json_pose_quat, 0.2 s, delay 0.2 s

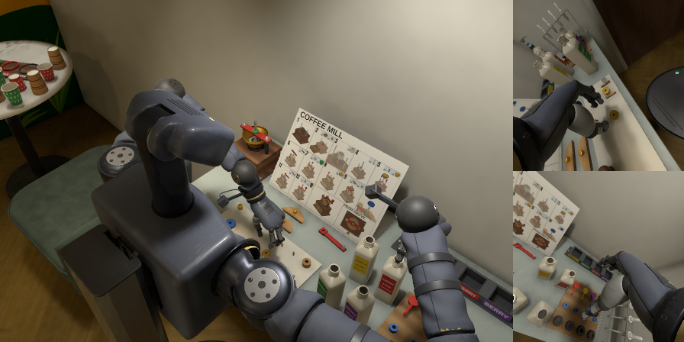R 441 -330 1140, 0 0 -100, 100 0 0, 96, tips 15 -12 123, 21 106 124, 4 106 125, -13 107 122, -28 104 102. L 357 47 886, 0 0 -100, 0 100 0, 36, tips 15 -21 125, 24 -72 125, 6 -73 126, -10 -40 66, -21 -40 59. Base. Camera -221 -497 1939, 51 51 -70, 70 -71 -1
{"right": {"position": [0.441, -0.330, 1.140], "rotation": [0.001, -0.707, -0.707, 0.000], "gripper": 0.096, "thumb": [0.015, -0.012, 0.123], "index": [0.021, 0.106, 0.124], "middle": [0.004, 0.106, 0.125], "ring": [-0.013, 0.107, 0.122], "little": [-0.028, 0.104, 0.102]}, "left": {"position": [0.357, 0.047, 0.886], "rotation": [0.002, 0.002, -1.000, -0.002], "gripper": 0.036, "thumb": [0.015, -0.021, 0.125], "index": [0.024, -0.072, 0.125], "middle": [0.006, -0.073, 0.126], "ring": [-0.010, -0.040, 0.066], "little": [-0.021, -0.040, 0.059]}, "base": [0.000, 0.000, 0.000]}

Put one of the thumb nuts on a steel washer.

{"right": {"position": [0.440, -0.329, 1.140]}, "left": {"position": [0.353, 0.044, 0.865], "rotation": [-0.001, -0.008, -1.000, 0.001], "index": [0.024, -0.071, 0.125]}}
